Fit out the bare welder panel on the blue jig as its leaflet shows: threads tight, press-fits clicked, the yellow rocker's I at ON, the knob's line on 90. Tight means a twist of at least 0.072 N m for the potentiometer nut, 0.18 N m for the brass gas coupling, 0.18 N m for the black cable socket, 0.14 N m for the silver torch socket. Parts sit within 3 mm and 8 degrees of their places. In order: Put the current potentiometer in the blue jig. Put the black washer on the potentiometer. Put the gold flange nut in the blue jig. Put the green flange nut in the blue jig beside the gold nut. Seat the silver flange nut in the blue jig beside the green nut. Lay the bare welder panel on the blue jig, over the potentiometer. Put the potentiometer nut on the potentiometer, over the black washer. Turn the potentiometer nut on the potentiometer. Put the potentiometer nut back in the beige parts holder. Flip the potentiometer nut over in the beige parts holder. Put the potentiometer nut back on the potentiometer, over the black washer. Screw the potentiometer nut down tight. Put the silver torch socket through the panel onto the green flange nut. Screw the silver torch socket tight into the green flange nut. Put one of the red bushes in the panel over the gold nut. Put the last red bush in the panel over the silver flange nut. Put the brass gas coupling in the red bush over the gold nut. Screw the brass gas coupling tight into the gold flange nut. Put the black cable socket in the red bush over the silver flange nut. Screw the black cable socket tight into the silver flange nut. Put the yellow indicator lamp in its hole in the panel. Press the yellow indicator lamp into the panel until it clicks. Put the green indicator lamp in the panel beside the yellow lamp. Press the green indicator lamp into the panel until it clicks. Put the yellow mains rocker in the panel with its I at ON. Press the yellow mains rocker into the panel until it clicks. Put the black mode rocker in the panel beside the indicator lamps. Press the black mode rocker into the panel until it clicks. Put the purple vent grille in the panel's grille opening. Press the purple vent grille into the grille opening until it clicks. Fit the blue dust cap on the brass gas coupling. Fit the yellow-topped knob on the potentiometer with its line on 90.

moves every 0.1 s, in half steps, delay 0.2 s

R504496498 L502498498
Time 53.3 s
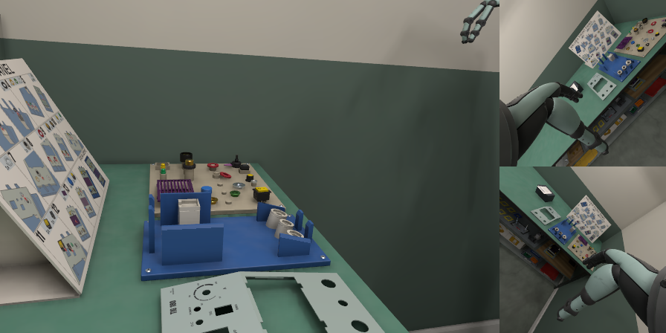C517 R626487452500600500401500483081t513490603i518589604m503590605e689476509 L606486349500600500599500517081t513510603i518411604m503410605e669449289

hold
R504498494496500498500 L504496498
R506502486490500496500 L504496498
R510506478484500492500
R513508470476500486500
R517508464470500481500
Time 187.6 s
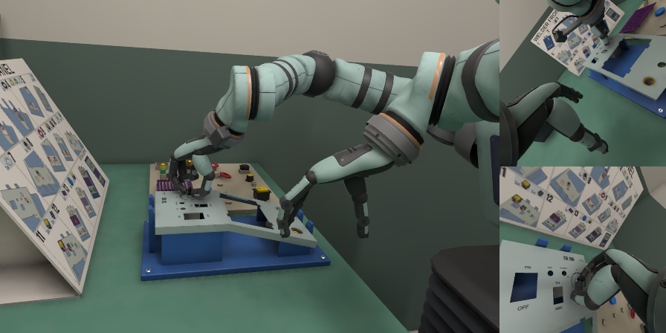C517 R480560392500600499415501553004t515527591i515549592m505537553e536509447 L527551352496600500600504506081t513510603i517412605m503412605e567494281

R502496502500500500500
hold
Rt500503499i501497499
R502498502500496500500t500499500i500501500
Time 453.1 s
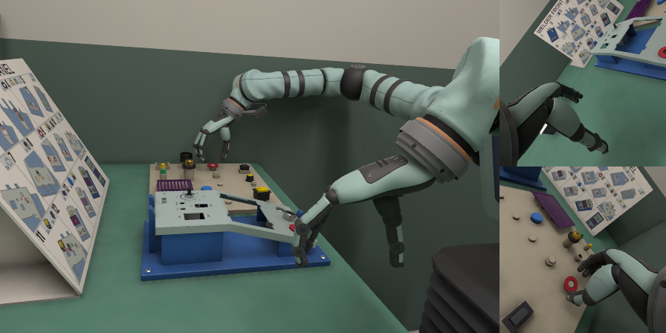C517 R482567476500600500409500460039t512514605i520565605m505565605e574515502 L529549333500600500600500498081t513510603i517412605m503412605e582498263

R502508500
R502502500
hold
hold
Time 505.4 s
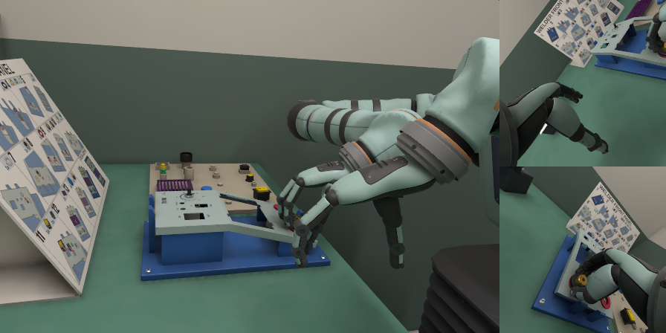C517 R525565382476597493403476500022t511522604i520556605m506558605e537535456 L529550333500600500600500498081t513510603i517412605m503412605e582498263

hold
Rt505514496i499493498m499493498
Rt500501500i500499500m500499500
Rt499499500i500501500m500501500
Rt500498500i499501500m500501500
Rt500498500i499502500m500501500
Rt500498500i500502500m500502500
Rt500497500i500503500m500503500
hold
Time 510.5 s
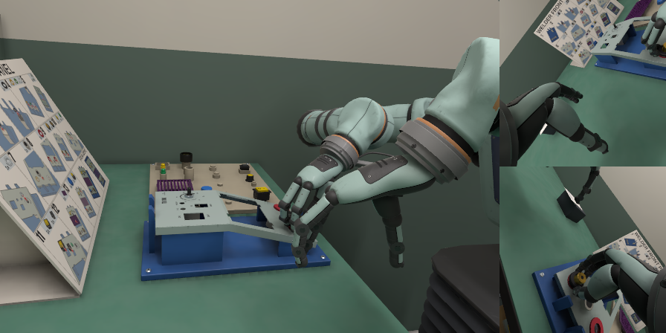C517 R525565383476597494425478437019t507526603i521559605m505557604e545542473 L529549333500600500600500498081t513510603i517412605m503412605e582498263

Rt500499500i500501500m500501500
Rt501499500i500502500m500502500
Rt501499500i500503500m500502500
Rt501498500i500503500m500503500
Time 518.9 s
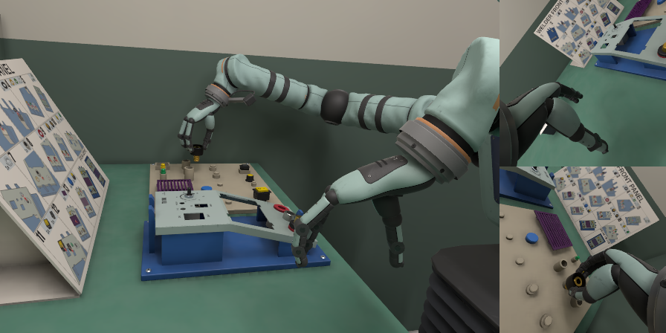C517 R474557465496600505420500440024t513521604i520558605m505558605e562531495 L529549333500600500600500498081t513510603i517412605m503412605e582498263

R531494463504462501500
R531494463504462501500
R531494463502462502500
R529494463502462502500
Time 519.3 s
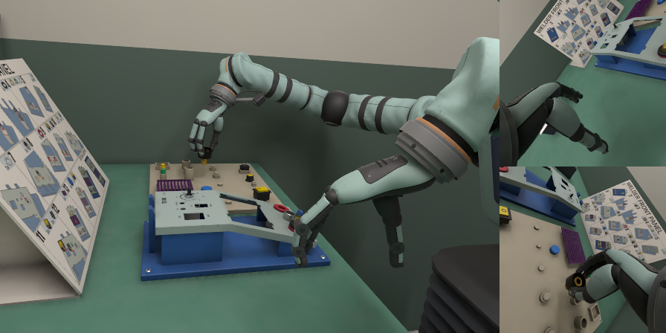C517 R480557457493600507441501419024t513521604i520558605m505558605e562532495 L529549333500600500600500498081t513510603i517412605m503412605e582498263

R529494463504462501500
R531494463504464501500
R531494463504464501500
R530494465504462501500
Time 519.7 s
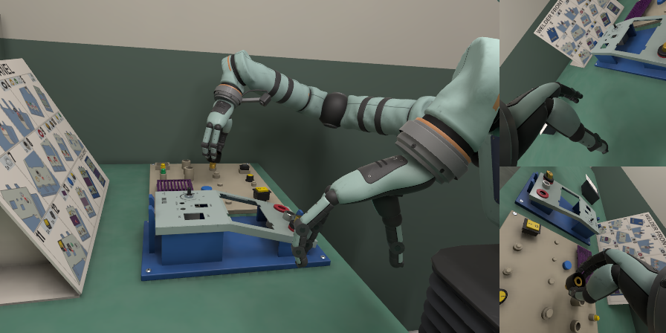C517 R486556449489599507466503406024t513521604i520558605m505558605e561533494 L529549333500600500600500498081t513510603i517412605m503412605e582498263

R529494463504462501500
R531494463505464503500
R532494465505464503500
R523494473502470502500
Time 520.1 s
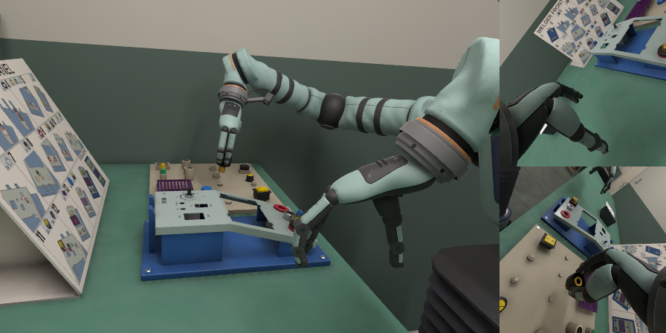C517 R492556441485599507494507400024t513521604i520558605m505558605e559534492 L529549333500600500600500498081t513510603i517412605m503412605e582498263

hold
R505496497
hold
hold
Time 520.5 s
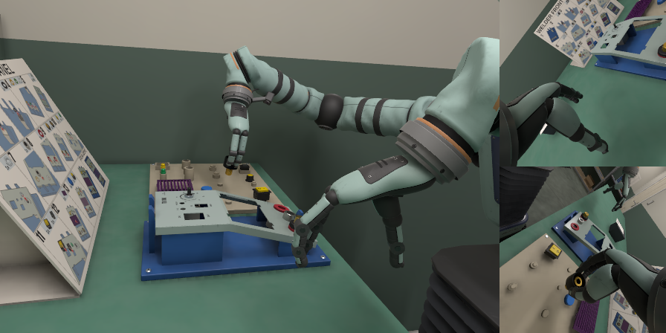C517 R496555437483598506511508401024t513521604i520558605m505558605e557534490 L529549333500600500600500498081t513510603i517412605m503412605e582498263

R513496485502484500500
R526496468504468501500
R529494463505462503500
R529494463505462503500
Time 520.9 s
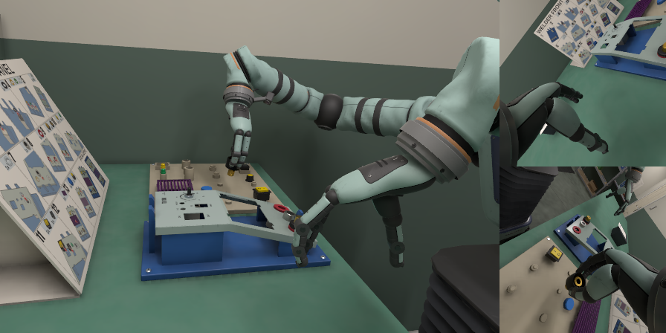C517 R498555434483598506519509402024t513521604i520558605m505558605e556534490 L529549333500600500600500498081t513510603i517412605m503412605e582498263

R532494465504464501500
R532494465504464501500
R530494465504462501500
R530494465505462503500
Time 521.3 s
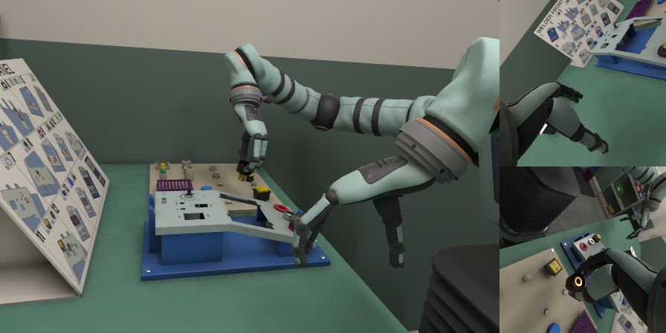C517 R504555426479598504546513412024t513521604i520558605m505558605e553534486 L529549333500600500600500498081t513510603i517412605m503412605e582498263

R529494463505464503500
R529494463504464501500
R530494465504462501500
R530496465504462501500
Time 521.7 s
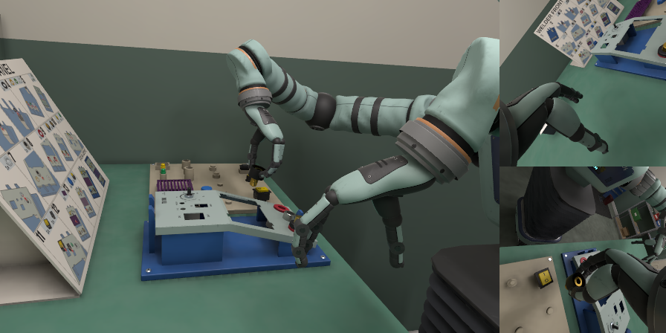C517 R510554418477597501569517429024t513521604i520558605m505558605e549533482 L529549333500600500600500498081t513510603i517412605m503412605e582498263

R530498465504464501500
R530498465505464503500
R530500465505464503500
R530504465504464501500
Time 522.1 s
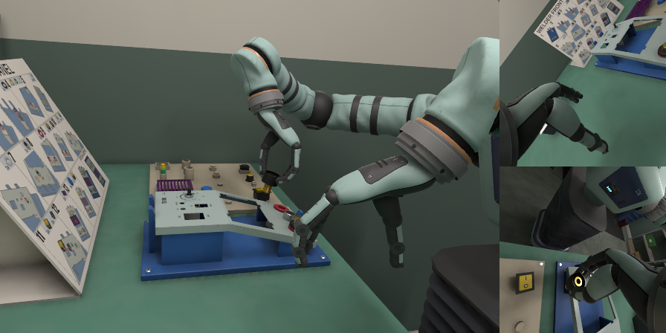C517 R516554411475597498586521452024t513521604i520558605m505558605e545532476 L529549333500600500600500498081t513510603i517412605m503412605e582498263

R525504472504468501500
R518502480502474502500e489490478
R512502487500484502500e493492487
R509500494500494500500
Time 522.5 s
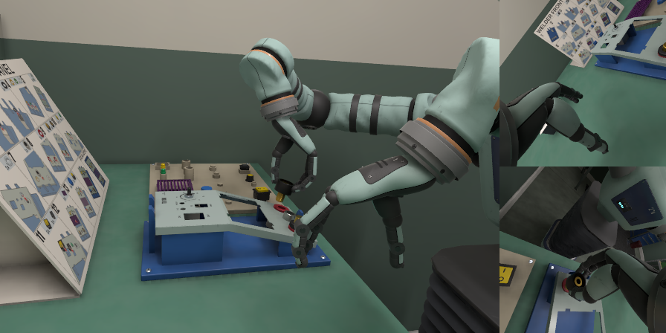C517 R521556404475597495594523477024t513521604i520558605m505558605e541531469 L529549333500600500600500498081t513510603i517412605m503412605e582498263

R505498497500498500500
R502496500
hold
hold
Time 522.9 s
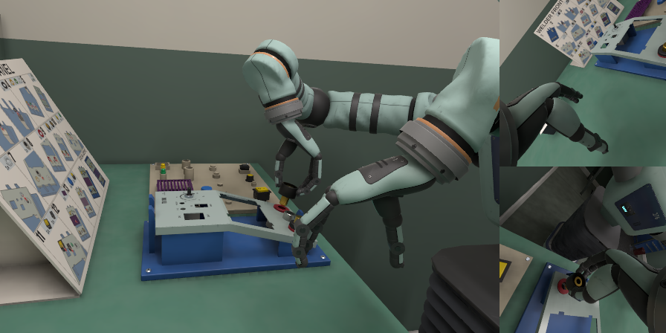C517 R522556402475597494595524482024t513521604i520558605m505558605e541529468 L529549333500600500600500498081t513510603i517412605m503412605e582498263

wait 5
R502498502
hold
hold
hold
R500498502
R501502504502500498500
R500506502
R500506500500500498500
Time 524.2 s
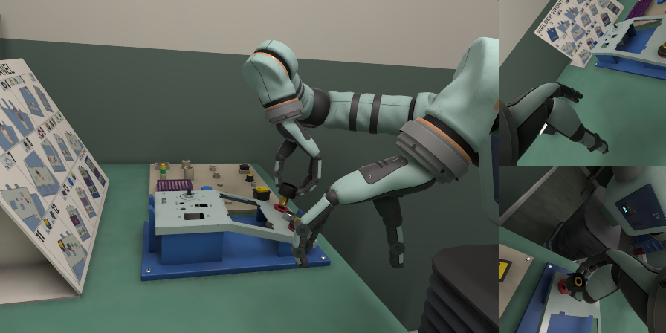C517 R522556402475597493595524482024t513521604i520558605m505558605e541530468 L529549333500600500600500498081t513510603i517412605m503412605e582498263

R498508500
R498508500
R500508500
R500506500
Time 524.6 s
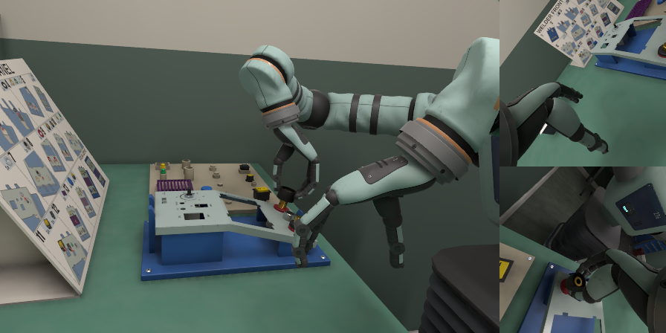C517 R522559403477597494596522482024t513521604i520558605m505558605e541531468 L529549333500600500600500498081t513510603i517412605m503412605e582498263

R500506500
R500506500
hold
hold
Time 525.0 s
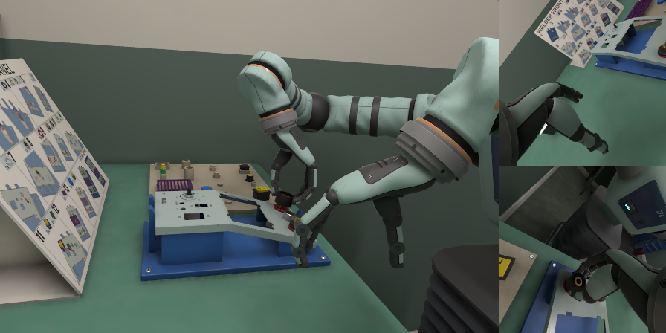C517 R521560403476597494596522482024t513521604i520558605m505558605e541532468 L529549333500600500600500498081t513510603i517412605m503412605e582498263

R502500502
R502500502498508500500t501517495i500491497
R502500500489544498500
R502500502478584494500
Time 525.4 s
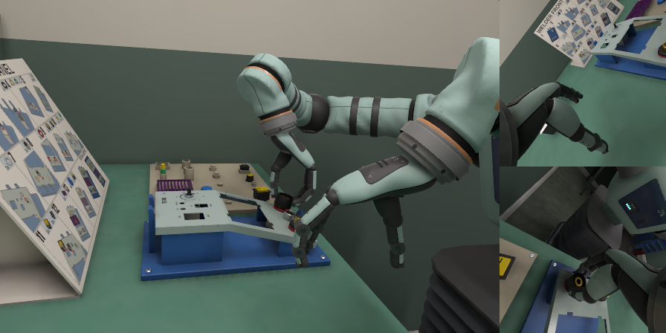C517 R521561403476597494596522481024t512521604i520558605m505558605e541533468 L529549333500600500600500498081t513510603i517412605m503412605e582498263

R502498502474604493500t502516496i499494498m499492497e545552558
R500498502474608493500
R500500502472606493500t504516496
R502500502473606495500e555530558
